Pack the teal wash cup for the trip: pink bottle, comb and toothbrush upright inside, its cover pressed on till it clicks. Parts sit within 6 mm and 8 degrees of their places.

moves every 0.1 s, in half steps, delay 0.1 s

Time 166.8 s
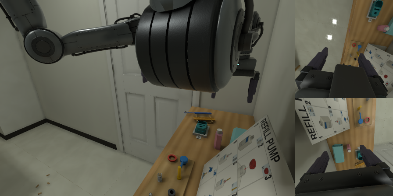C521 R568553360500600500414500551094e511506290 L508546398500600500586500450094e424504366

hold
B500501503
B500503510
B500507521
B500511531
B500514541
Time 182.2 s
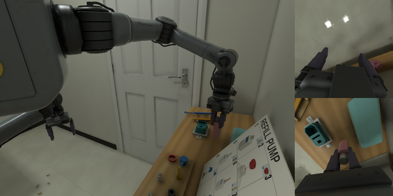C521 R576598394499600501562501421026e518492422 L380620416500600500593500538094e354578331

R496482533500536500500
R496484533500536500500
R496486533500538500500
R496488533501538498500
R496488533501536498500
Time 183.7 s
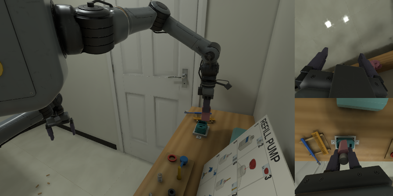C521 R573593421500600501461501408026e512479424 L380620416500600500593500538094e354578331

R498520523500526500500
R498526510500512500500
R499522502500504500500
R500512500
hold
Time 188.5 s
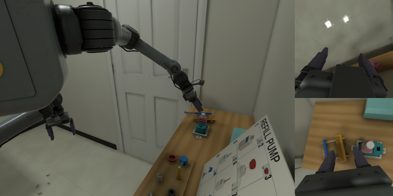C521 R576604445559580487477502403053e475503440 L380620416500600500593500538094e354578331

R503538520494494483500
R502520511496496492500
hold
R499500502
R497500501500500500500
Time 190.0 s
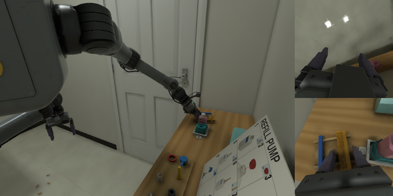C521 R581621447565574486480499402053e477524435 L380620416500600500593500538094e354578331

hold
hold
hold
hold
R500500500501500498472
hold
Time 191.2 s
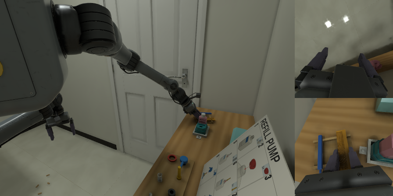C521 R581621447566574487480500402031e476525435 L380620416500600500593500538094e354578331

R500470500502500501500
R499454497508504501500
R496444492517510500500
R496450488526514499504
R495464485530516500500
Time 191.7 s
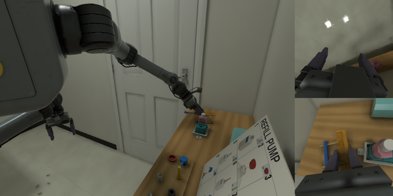C521 R580609445565575492474512404031e473514438 L380620416500600500593500538094e354578331

R495470483532518501500
R495470483532518501500
R495472485533518502500
R495472485533518504500
R493472485530518505500
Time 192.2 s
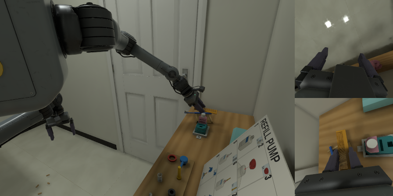C521 R579601441563577505458539418031e473502440 L380620416500600500593500538094e354578331

R495472483530520505500
R495472483532520505500
R495472485531518507500
R495474485531518507500
R495474483531518509500
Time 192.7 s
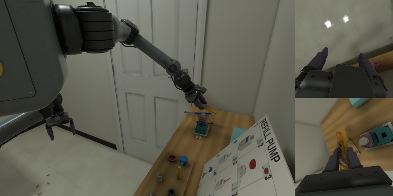C521 R577593437561578517442558442031e478490439 L380620416500600500593500538094e354578331

R493476485531518509500
R493476485530520511500
R493476485530518511500
R493476485529518513500
R495476485529518513500
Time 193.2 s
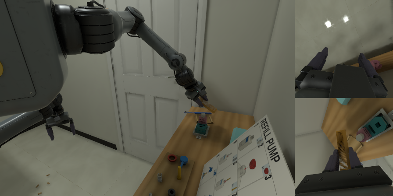C521 R575586433557577529428563472031e486478436 L380620416500600500593500538094e354578331

R495478485529518513500
R494480483529518515500
R494480483528518517500
R493480485530518517500
R493482485530518517500
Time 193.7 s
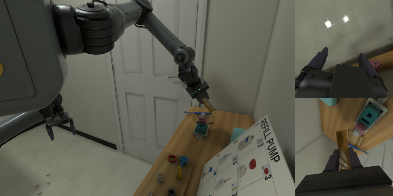C521 R573580428552575540417556503031e496470430 L380620416500600500593500538094e354578331

R495484485528516517500
R495484485527516519500
R493484485527518520500
R493484485527516520500
R493486485527516520500
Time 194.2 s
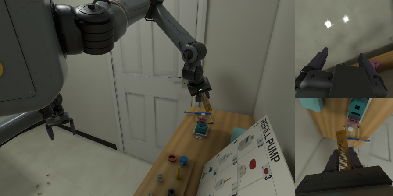C521 R571576424546572552411536529031e507466423 L380620416500600500593500538094e354578331

R493486485526516522500
R493486485526516522500
R495490485524516522500
R495518485522514521500
R494552487518510520500
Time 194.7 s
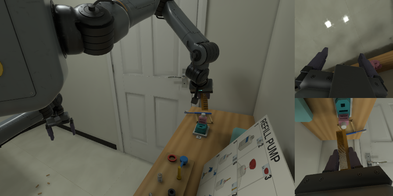C521 R570575420540568561413508548031e519467415 L380620416500600500593500538094e354578331

R496576492512506513500
R499584497
R498568499
R498542499
R500518500
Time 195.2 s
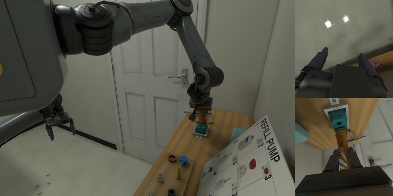C521 R569593419538567564414500550031e531479406 L380620416500600500593500538094e354578331

hold
hold
R501500503
R503502503501500503500
R503504503
R502506501
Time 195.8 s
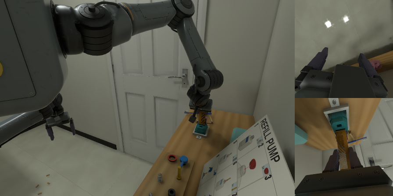C521 R569594419537567564414500550031e532479405 L380620416500600500593500538094e354578331

R500510500
R501514498
R501520498
R500526500
R500528500
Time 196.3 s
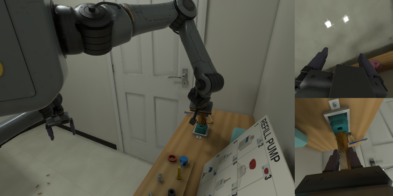C521 R570598419537567564414499550031e534483403 L380620416500600500593500538094e354578331

R500530500
R500526500
R500520500
R500514500
R500508500
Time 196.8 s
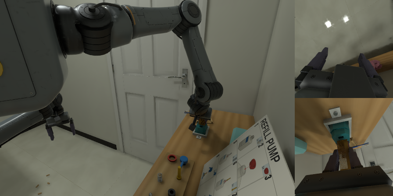C521 R570604419537567564414499550031e537487400 L380620416500600500593500538094e354578331

hold
hold
R498502499500500500513
hold
hold
R500502500
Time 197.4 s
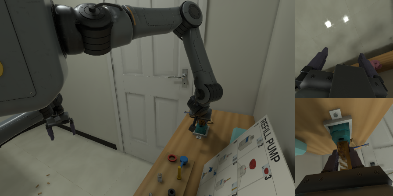C521 R570605419537567564414499550044e537487399 L380620416500600500593500538094e354578331

hold
hold
R498494495
R495480490
R491458484499500497500
R486434475498498495500
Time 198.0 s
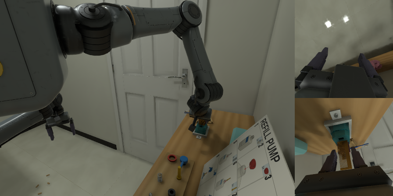C521 R569603418537567564414499550044e536486400 L380620416500600500593500538094e354578331

R487430483491494490500e460458545
R496448505484488481500
R502468522477484476500
R507480528475484476500
R509486529475484476500
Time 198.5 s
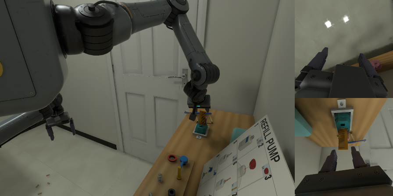C521 R567588418542570558411519541044e523473413 L380620416500600500593500538094e354578331

R507488528475484476500
R507488528475484476500
R509488529472486477500
R509490529472486479500
R508492531472484479500
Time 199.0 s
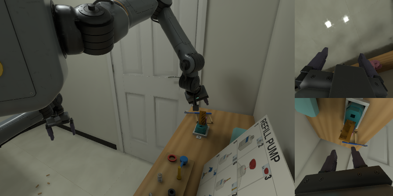C521 R570585426550573547414547519044e508466423 L380620416500600500593500538094e354578331

R509494529471484481500
R509494529471484481500
R509496529470482483500
R506500530470482483500
R507502528470484483500
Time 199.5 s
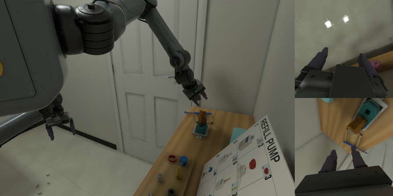C521 R572584434556575536423563490044e495467430 L380620416500600500593500538094e354578331

R509502529469484484500
R509504529469484486500
R506508530469482486500
R507510528469482486500
R507512528468484488500
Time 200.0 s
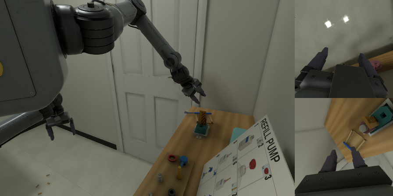C521 R574585441561575525435566462044e486472435 L380620416500600500593500538094e354578331

R507516528467484490500
R507520528467482490500
R508524531467482490500
R507528528467484492500
R507530528467484492500
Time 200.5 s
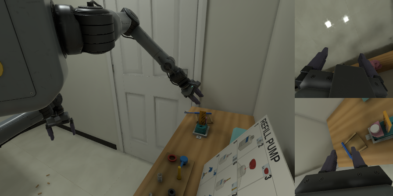C521 R576590449566574512450555433044e478483439 L380620416500600500593500538094e354578331

R507534528467484492500
R507536528468484495500e482570504 Le501500498
R506538530467484496500e477580500
R506538530465482498500
R507536528465482498500
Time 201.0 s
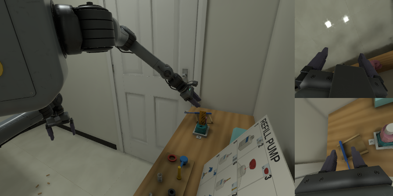C521 R578600457570572499465533412044e472501440 L380620416500600500593500538094e354578331

R507534528467484498500
R507534528468486499500
R505528521475490499500
R503518514483492500500
R501510509491494501500
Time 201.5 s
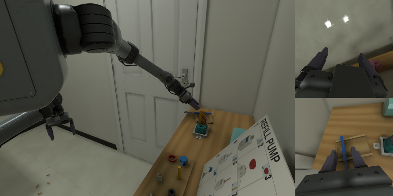C521 R579609464572568487478504402044e476516437 L380620416500600500593500538094e354578331

hold
R500500500500500500500
hold
hold
R506508500
R513518499
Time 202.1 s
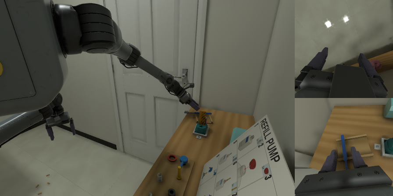C521 R580611465572568486481500402044e478519436 L380620416500600500593500538094e354578331

R519530494500502500500e521536482
R521538495
R519538494
R516530497
R509518499e516522487
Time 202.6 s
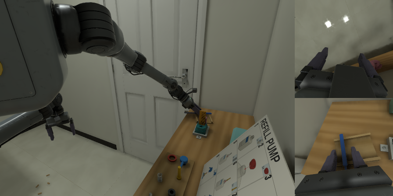C521 R585620464572568485480500402044e486528431 L380620416500600500593500538094e354578331

R504510500e505516491
hold
R500502500
hold
hold
R500500500500500500464
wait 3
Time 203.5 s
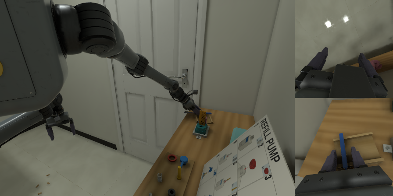C521 R585621464572568485480500402044e487530430 L380620416500600500593500538094e354578331

hold
hold
hold
hold
R499502497
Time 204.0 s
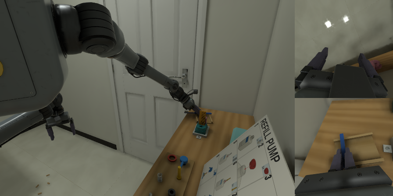C521 R586621464572568485480500402012e486530430 L380620416500600500593500538094e354578331

R499490497500500500495
R499472497502500501500
R496444492510504502500
R493426485519508501500
R490428475525514501500
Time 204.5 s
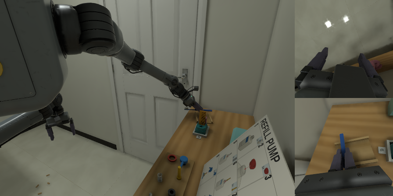C521 R585612462571569488478505403012e482525434 L380620416500600500593500538094e354578331

R488440468532516501500
R488446464533518502500
R488446464533518504500
R487448465535518504500
R487450465534518506500
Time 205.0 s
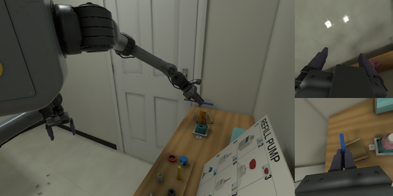C521 R581594453568573500462536415012e471502440 L380620416500600500593500538094e354578331

R487454465533518508500
R486456467531518507500
R486456467531518507500
R486460467533518508500
R487464465533520510500
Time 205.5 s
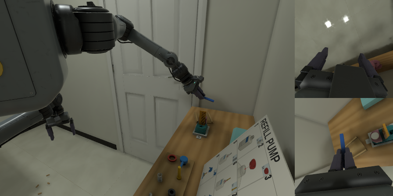C521 R577583444564576512447555435012e471487440 L380620416500600500593500538094e354578331

R487466465532520512500
R487468465532518512500
R487470465531518514500
R487474465529520513500
R486478467529520515500
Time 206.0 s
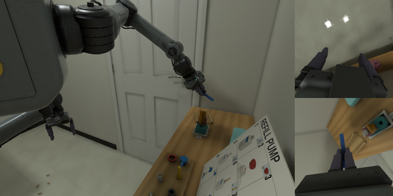C521 R574574435559577524431563465012e477472436 L380620416500600500593500538094e354578331

R485484467531518516500
R487488465531518516500
R487492465530520517500
R485498467527520519500
R485506467527518519500
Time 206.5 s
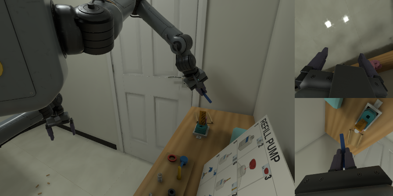C521 R570570425552578535418557497012e488461430 L380620416500600500593500538094e354578331

R485512465527518519500
R487518465527518520500
R486522467526518522500
R485524467526520522500
R485526465526518522500
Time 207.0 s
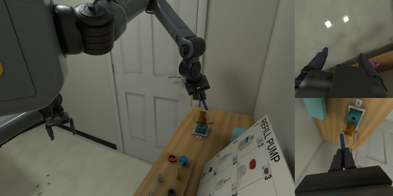C521 R566575415544577547410535527012e509460419 L380620416500600500593500538094e354578331

R485526465526518522500
R486526467525518524500
R489532472524518526500
R495542483523516524500
R510558512515512516500
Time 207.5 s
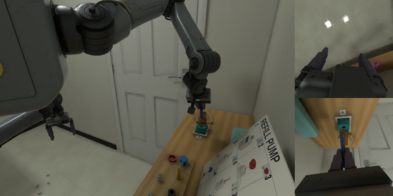C521 R563583407537574556412508546012e525468409 L380620416500600500593500538094e354578331

R522568538507506509500
R523552541
R516530527499502502500
R508514512
hold
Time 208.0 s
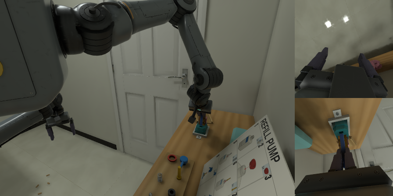C521 R567596415534573559414500551012e532476404 L380620416500600500593500538094e354578331

hold
hold
R500500500499498497500
R500502500
R500504500
R500506500
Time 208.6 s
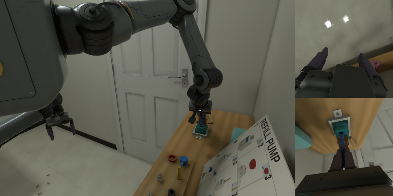C521 R567596415535573559413501550012e532477403 L380620416500600500593500538094e354578331

R500508500
R500512500
R500520500
R500528500
R500530500
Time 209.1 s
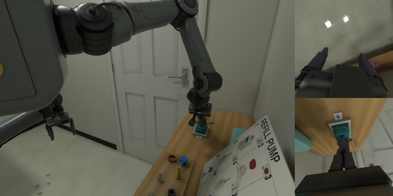C521 R567600415535573559413501550012e534479402 L380620416500600500593500538094e354578331

R498530499
R499524502
R500520500
R500514500
R500508500
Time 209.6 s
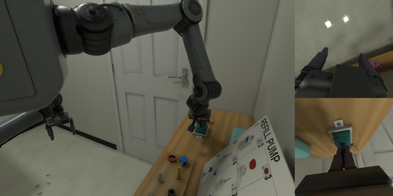C521 R567607415535573559413501550012e537484399 L380620416500600500593500538094e354578331

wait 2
R500500500
hold
R500500500500500500540
R500500500500500500540
R500500500500500500540
R500500500500500500540
R500500500500500500540
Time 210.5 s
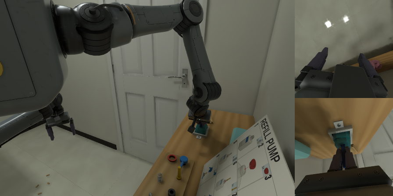C521 R567608415535573559413501550022e537485398 L380620416500600500593500538094e354578331

R500500500500500500540
R500500500500500500540
R500500500500500500540
R500500500500500500539
hold
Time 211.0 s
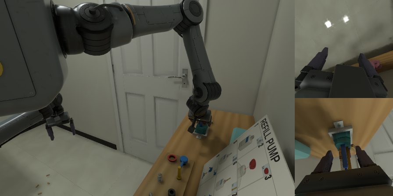C521 R567608415535573559413501550083e537485398 L380620416500600500593500538094e354578331

hold
hold
R499498497
R495490492
R491480484498498499500
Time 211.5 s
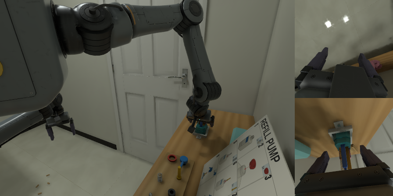C521 R567607414535573559413501550093e537484399 L380620416500600500593500538094e354578331

R489466472495494496500
R488460464492488493500
R498474470487480489500
R511494483481474487500
R519502490480472484500
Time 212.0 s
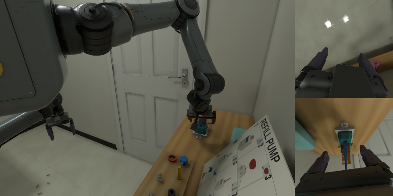C521 R565600407533576556409511539093e535481401 L380620416500600500593500538094e354578331

R518504492480472484500
R516504491480472484500
R518502492480472486500
R518502492481470487500
R519504490481470487500
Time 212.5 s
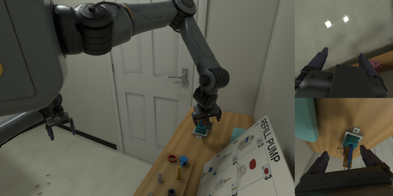C521 R570601405530581550405529509093e533480404 L380620416500600500593500538094e354578331

R517504489481470487500
R516502491483470487500
R518502492483470487500
R518504492483470489500
R516504491483468489500
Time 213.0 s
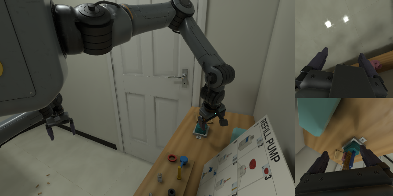C521 R576602402526586543412540473093e531481406 L380620416500600500593500538094e354578331

R516502491483468489500
R518502492483468489500
R518502492485468490500
R519502490485468490500
R517504489484468492500
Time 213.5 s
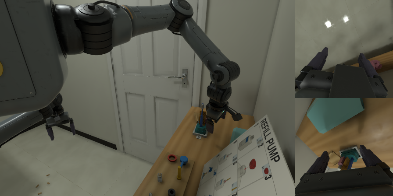C521 R580602400522590537430541442093e531483407 L380620416500600500593500538094e354578331

R516504491484468492500
R516502491486466493500
R518502492486466493500
R519502490486466493500
R517502489486466493500
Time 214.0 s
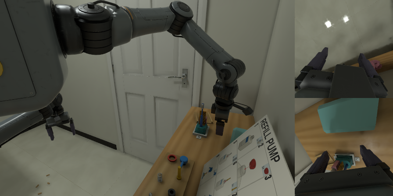C521 R585603397518594530456535417093e531485408 L380620416500600500593500538094e354578331

R516502491485466494500
R518502492487466495500
R518502492487466495500
R517502489487466495500
R516502491489466496500
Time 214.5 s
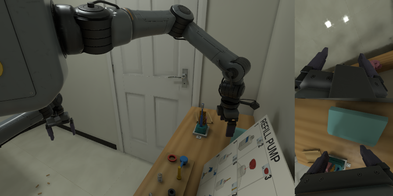C521 R590604394514596523488525404093e532488407 L380620416500600500593500538094e354578331

R516504491488466498500
R517504489488464498500
R519502490488464498500
R518502492488464498500
R518502492490464498500
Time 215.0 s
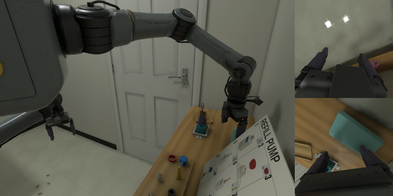C521 R594605392510598517518514403093e533491405 L380620416500600500593500538094e354578331

R516502491489464500500
R516502491489464500500
R518502492489464500500
R519502490491464501500
R516500491491464501500
